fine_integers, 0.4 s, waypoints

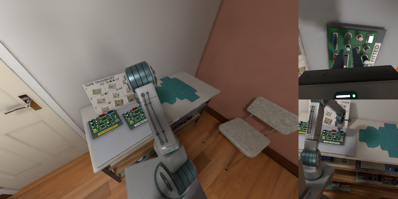R 582 29 80, 0 0 -100, -88 -47 0, 21. Base. Camera 4 128 727, 70 -20 -69, -27 -96 0
58155,2932,8011,-26907,16208,47,2069,0,0,0

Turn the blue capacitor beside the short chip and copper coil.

58273,2872,5267,-26855,16270,-12,2069,-5,0,1
